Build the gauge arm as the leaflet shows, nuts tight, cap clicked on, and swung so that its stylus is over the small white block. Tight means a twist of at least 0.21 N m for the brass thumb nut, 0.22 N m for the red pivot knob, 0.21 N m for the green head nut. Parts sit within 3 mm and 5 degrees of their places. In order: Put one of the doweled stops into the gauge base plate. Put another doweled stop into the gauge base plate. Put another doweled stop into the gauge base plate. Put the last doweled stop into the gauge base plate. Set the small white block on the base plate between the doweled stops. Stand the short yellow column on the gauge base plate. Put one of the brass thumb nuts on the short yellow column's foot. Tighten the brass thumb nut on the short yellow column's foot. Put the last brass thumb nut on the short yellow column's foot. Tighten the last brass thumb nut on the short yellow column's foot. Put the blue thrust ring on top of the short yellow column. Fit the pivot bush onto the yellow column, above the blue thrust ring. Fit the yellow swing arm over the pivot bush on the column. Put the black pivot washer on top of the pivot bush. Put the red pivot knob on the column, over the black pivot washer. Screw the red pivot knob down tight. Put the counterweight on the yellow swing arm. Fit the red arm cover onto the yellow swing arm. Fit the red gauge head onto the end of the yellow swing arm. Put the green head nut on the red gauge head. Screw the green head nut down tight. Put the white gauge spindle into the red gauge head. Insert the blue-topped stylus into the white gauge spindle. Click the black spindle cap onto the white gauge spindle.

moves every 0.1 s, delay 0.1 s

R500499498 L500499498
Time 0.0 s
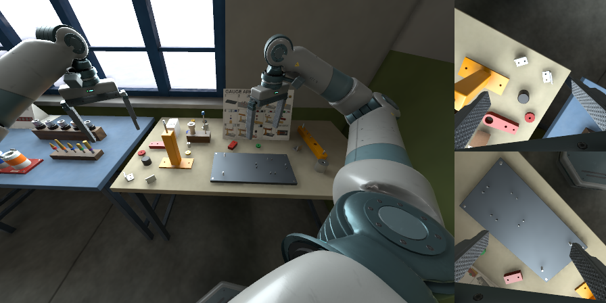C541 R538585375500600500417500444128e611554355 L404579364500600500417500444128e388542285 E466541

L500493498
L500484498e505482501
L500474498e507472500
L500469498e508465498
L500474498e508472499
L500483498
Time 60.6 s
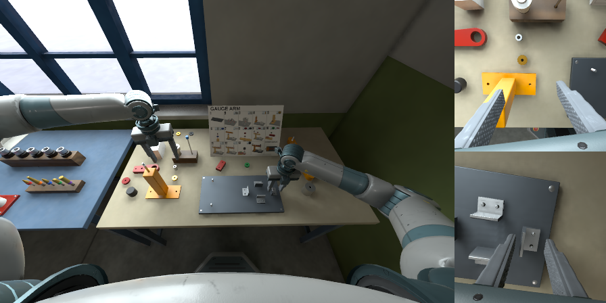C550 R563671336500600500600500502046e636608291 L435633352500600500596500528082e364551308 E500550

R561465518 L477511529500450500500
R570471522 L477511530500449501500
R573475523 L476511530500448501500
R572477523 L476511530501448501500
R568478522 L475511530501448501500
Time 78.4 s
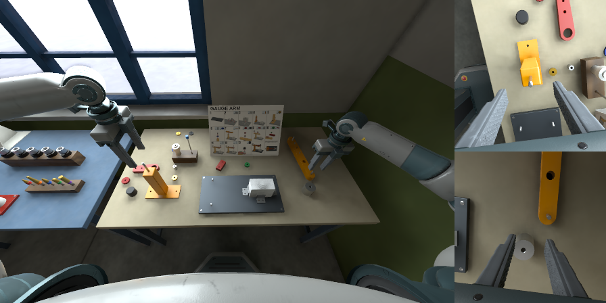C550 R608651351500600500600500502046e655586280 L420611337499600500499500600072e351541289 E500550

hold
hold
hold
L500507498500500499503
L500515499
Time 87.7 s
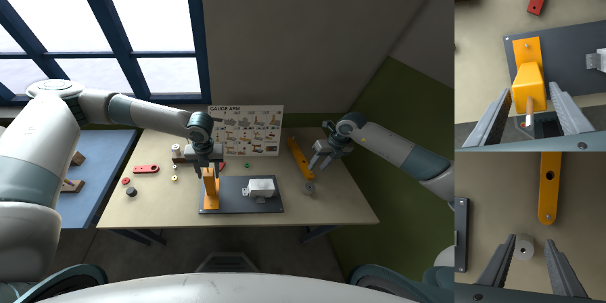C550 R608652351500600500600500502046e654586280 L483638333500600500600500502060e400553334 E500550

L497424501
L489447515502500500500e490466492
L477483533506500500500e480488489
L467520547509500500500e474512488
L460542554511500500500e471527487
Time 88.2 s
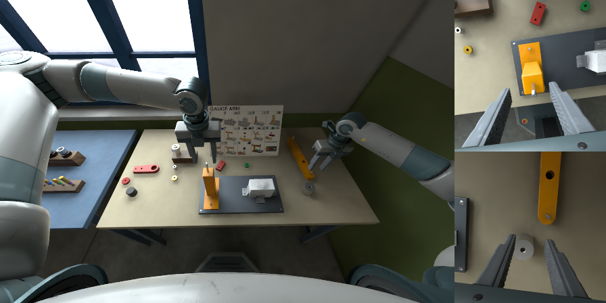C550 R608652351500600500600500502046e654586280 L479617340500600504600500502060e394540330 E500550

L455553550513500500500e470532485
Re499499503 L451558543514500501500e465536481
L446560530514500501500e461537475
L442561520514500500500
L438560510514500500500
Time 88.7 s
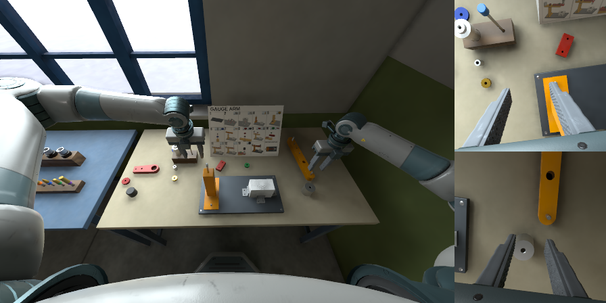C550 R608652351500600500600500502046e654585280 L462638357499598520600500502060e380553322 E500550

L436559503514500500500
L437555496514500500500
L441551492513500500500
L452540491510500500500
L465529492507501500500
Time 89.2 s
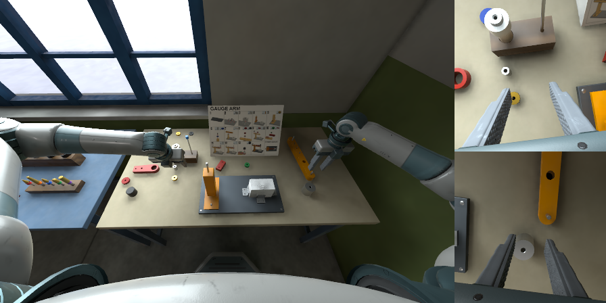C550 R608651351500600500600500502046e655585280 L438660358499593537600500503060e363567305 E500550

L479516495
L490508497503500501500
hold
hold
L500499499500500500500
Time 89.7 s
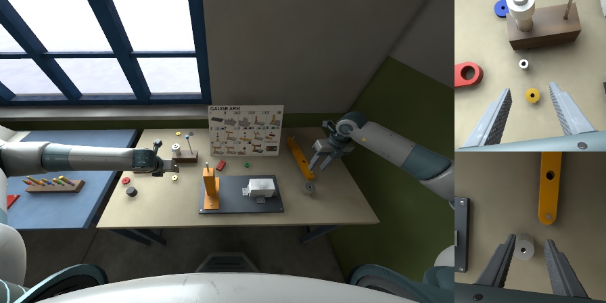C550 R608651351500600500600500502046e655585280 L431666357499591542600500502060e360569300 E500550

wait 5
L500499500
hold
hold
hold
L500508499500500500496
L500518499
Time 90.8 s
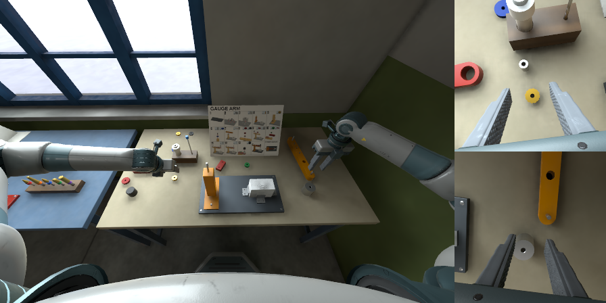C550 R608651351500600500600500502046e655585280 L431666357499591542600500502060e360569300 E500550

L500533499
L500541499
L500541499
L500534499e510518505
L500522499e507511504
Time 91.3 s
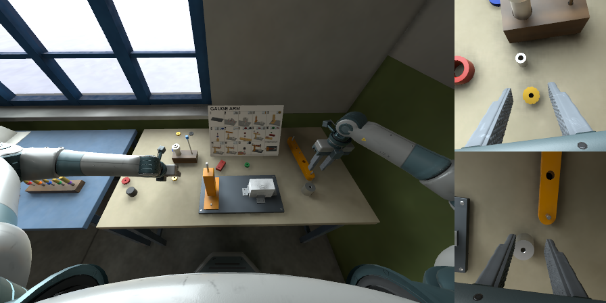C550 R608651351500600500600500502046e655585280 L431678357499591542600500502056e362576301 E500550

Le504505503
hold
hold
hold
L499499499501500500460
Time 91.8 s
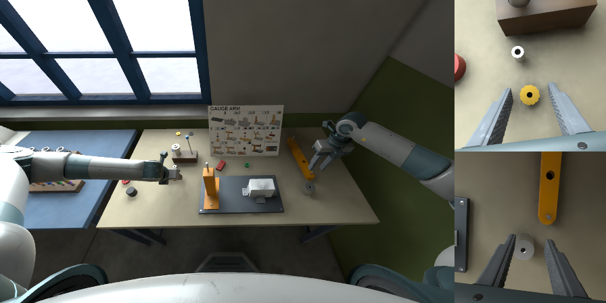C550 R608652351500600500600500502046e655585280 L431684357499591542600500502056e364579302 E500550

L499499499501500500460
L499499499500500500461
L500499499500500500500
L500498499
L500492499
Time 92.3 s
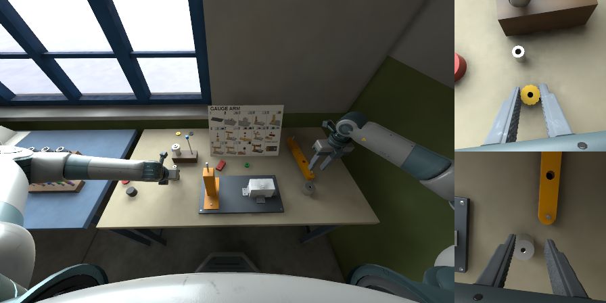C550 R608651351500600500600500502046e655585280 L431684357499591542600500502029e364579302 E500550

L502483496500499500500
L508472485500493500500
L517466471500485500500
L527465454500474500500
L535468442500467500500
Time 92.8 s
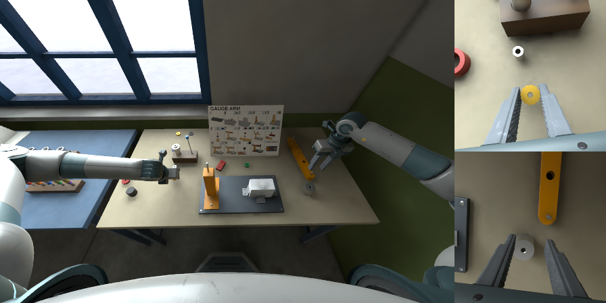C550 R608651351500600500600500502046e655585280 L434676352496591542599500511029e364578303 E500550

L540471434500462500500
L543472431500460500500e560540537
L546472432500459500500e576534546
L551471436500459501500e592520556
L558471447499460501500e606501561
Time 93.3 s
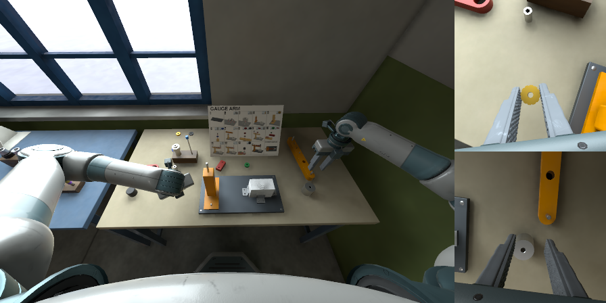C550 R608652351500600500600500502046e655585280 L448666329478591535584499554029e380589314 E500550

L565473461499460501500e613483559
L568483480499461501500e607472549
L567497495499464501500e596467537
L554518503500474501500e573472525
L537534505500485500500e553481514
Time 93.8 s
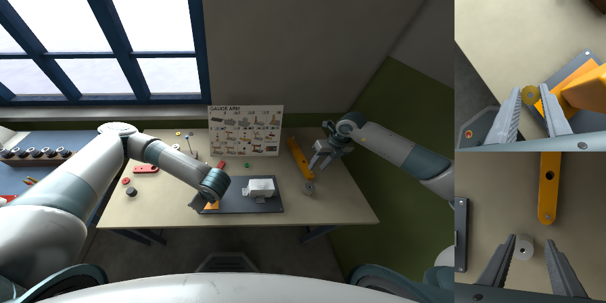C550 R608652351500600500600500502046e654585280 L473658316462591519544500590029e420585335 E500550

L519538503e532495505
L508532502e515502501
L502520500
hold
hold
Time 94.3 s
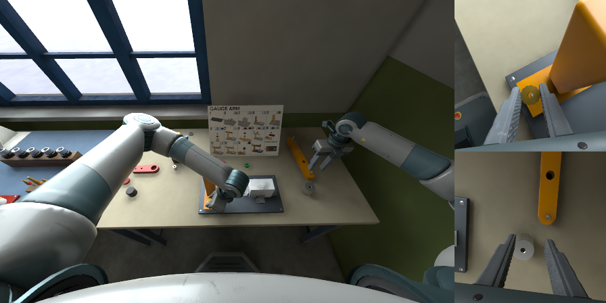C550 R608652351500600500600500502046e654585280 L483670317460591514532500595029e435582338 E500550

hold
hold
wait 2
L499501499
L499502500
L499504500
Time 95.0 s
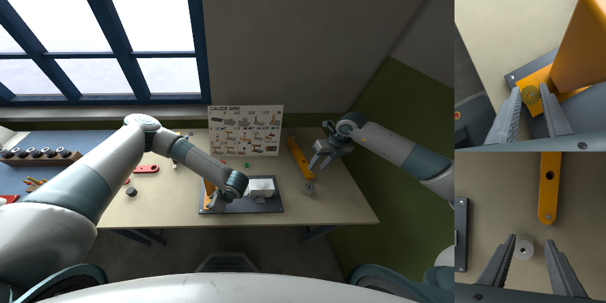C550 R608652351500600500600500502046e654585280 L483671317460591514532500595029e435582338 E500550

L499505500
L499507499
L499507499
L499507499
L499507499
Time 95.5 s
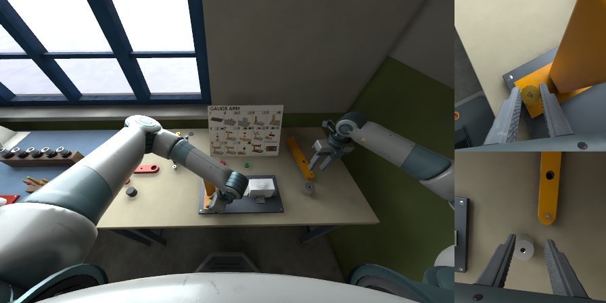C550 R608652351500600500600500502046e654585280 L483673318460591514532500595029e435584337 E500550

L499507499
L499506498
L499505498
L499503498
hold
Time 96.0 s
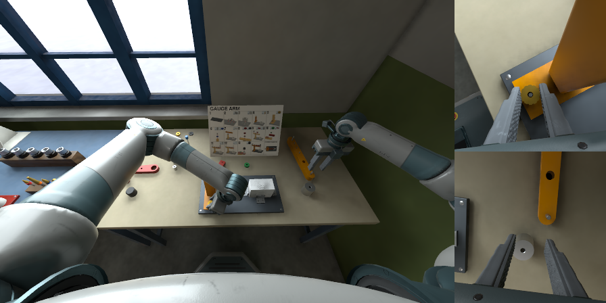C550 R608652351500600500600500502046e654585280 L483676318460591514532500595029e435586337 E500550

hold
hold
L499500498500507500508
L499500499500518500500
L499500500500536500500
L500499500500553500500
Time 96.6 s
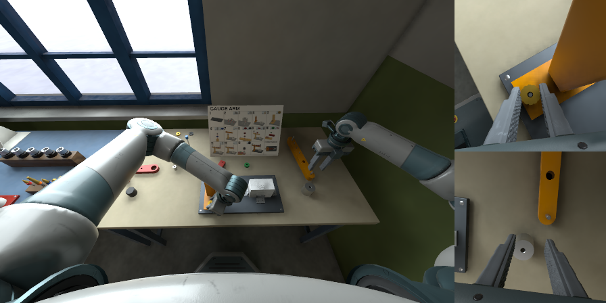C550 R608652351500600500600500502046e654585280 L483677318462591518542499591030e436584337 E500550

L500499501500566500500
L501499501499572501500e486475506
L502499501499575501500
L502499500500576502500
L502499500500574501500
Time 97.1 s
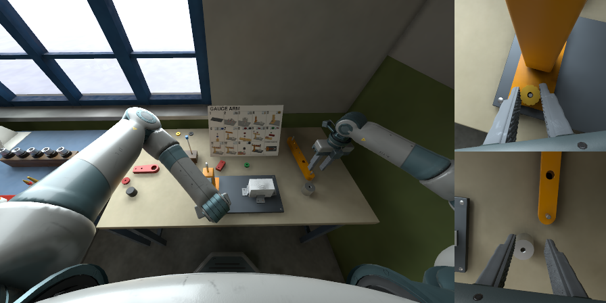C550 R608652351500600500600500502046e654585280 L483677319488591540595499532030e433577339 E500550

L502499499500571501500e463458501
L502498498500569502500e445467494
L501498498501568501500e434475487
L501498498501566500500e437477484
L501498498501561500500e451478486
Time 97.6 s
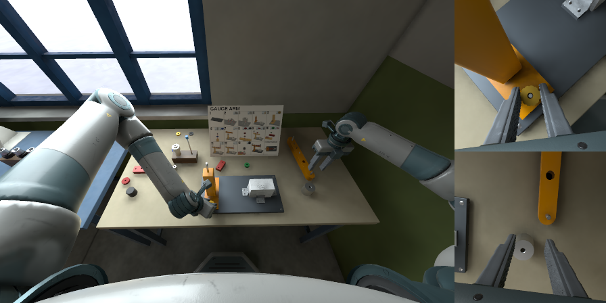C550 R608652351500600500600500502046e654585280 L485677319529591529572499430030e411561337 E500550

L500498498501556500500e466479489
L500498498501547500500e480481494
L500498499501538499500e491485497
L500497499501525499500e497490499
hold
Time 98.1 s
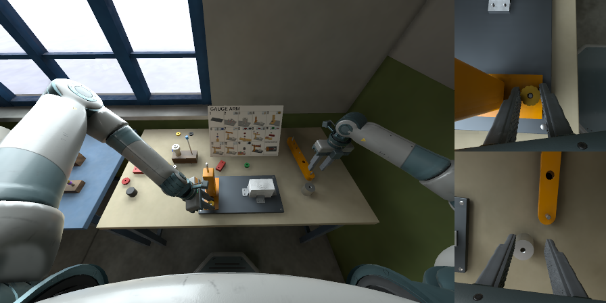C550 R608652351500600500600500502046e654585280 L485678318541591505514499401030e403555335 E500550

hold
hold
hold
hold
L499498500501493500515e487512494
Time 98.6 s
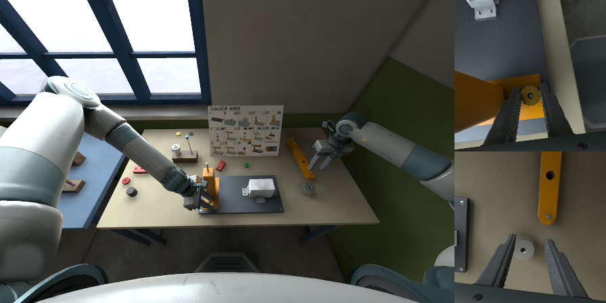C550 R608652351500600500600500502046e655585280 L485678318542591501503500400030e403554335 E500550

L499498501501484500508e472528486
L498499500500468500500
L497499500500453499500
L496499500500440499500
L496498501501432499500
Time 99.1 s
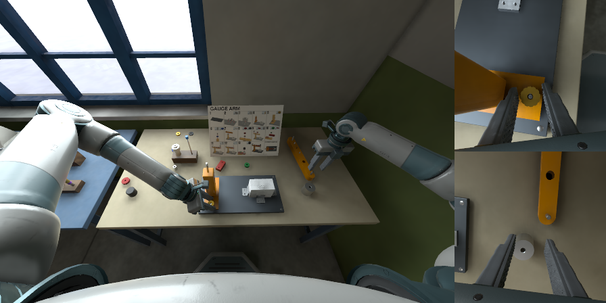C550 R608652351500600500600500502046e654585280 L485677318539591515537500407038e393566329 E500550

L497498501501428500500
L497497501501427500500
L498498500501428500500e548571490
L497498499502430500500e554560493
L497499498502430500500
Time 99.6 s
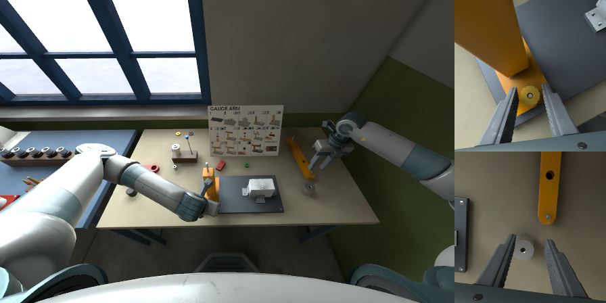C550 R608652351500600500600500502046e654585280 L484677319510591540597500478038e398597321 E500550

L497499498502429500500e556548490
L497499497501428500500e555529500
L498499497500427501500e552505513
L498498497500429501500e546483524
L499498497500433501500e537469528
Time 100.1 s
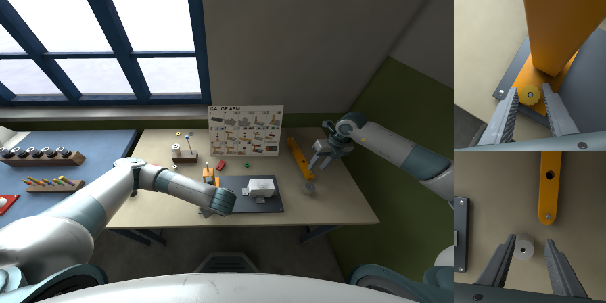C550 R608652351500600500600500502046e654585280 L483677318469591527566500575038e422612322 E500550

L499498497501445501500e525468525
L499498497501458500500e515472519
L499498497500474500500
hold
hold
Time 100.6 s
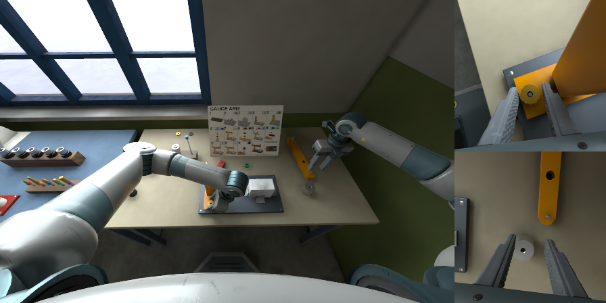C550 R608652351500600500600500502046e654585280 L483676318458591507516500599038e428603329 E500550

hold
hold
L499500500500507500490e504488507
L499500500500516500500e509474515
L499499500500533500500e516457522
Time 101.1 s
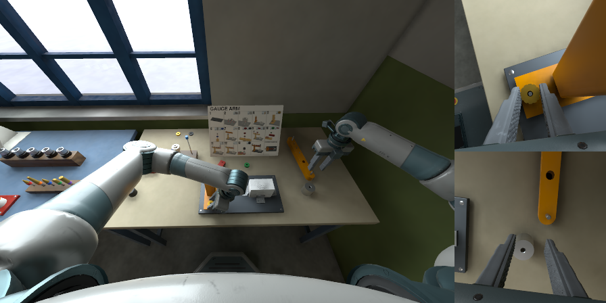C550 R608652351500600500600500502046e654585280 L483676318459591509521500598030e429600330 E500550

L499499501500547500500
L499499501500560500497e511459517
L499499502500567500500e498467512
L500499502500571500500
L500499502500572501500e477472506
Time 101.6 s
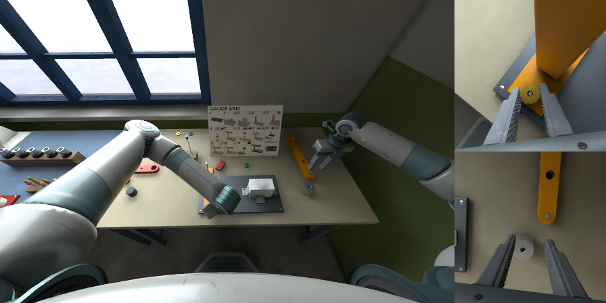C550 R608652351500600500600500502046e654585280 L483677319474591533578499563030e432587336 E500550

L501499501501573501500e467470504
L502499500501573501500
L502499499501573501500
L502498498500572501500e467443503
L501498497500571501500e456448497
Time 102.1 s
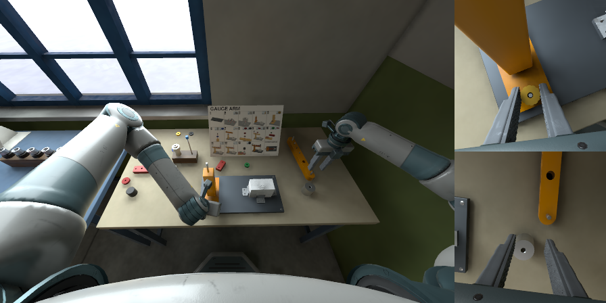C550 R608652351500600500600500502046e654585280 L484677319518590539591499459030e419569339 E500550

L500498497500569501500e450459490
L500498497501564501500e453469488
L499497497501558500500e464474489
L499497497501551500500e479478493
L499497498501541500500e488483496
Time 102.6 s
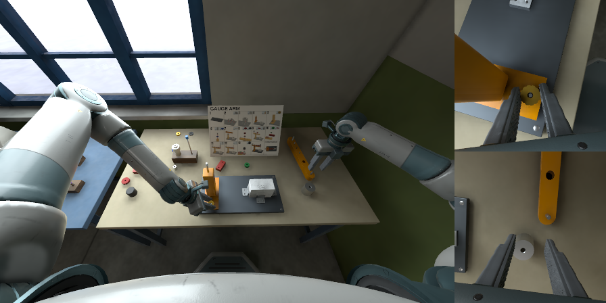C550 R608652351500600500600500502046e654585280 L485677318540591511528499404030e403556335 E500550

L499497498501529499500e495489498
L499497499501516499500
hold
hold
hold
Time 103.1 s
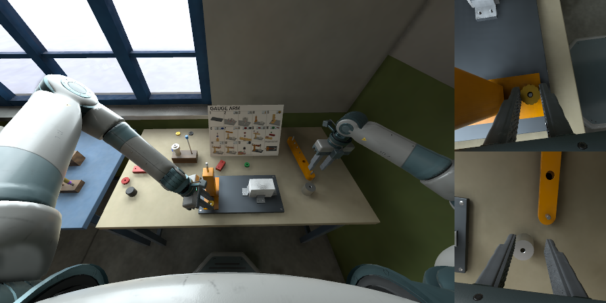C550 R608651351500600500600500502046e654585280 L485676317542591501502500400030e402553334 E500550

hold
L500498499501493500508e487513494
L500498500500484500500e472528486
L499499500500468500500
L498500500500453500500
L497500501500440500500
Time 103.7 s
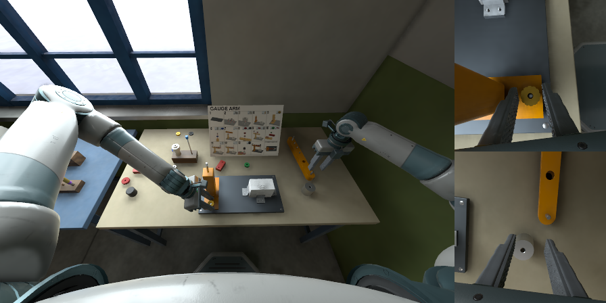C550 R608652351500600500600500502046e654585280 L485676318541591509523500403038e392566329 E500550

L496499502501432500500
L496499503501428500500
L497499502502427499500
L497499501502428499500e547571489
L497499499502430500500e555560493
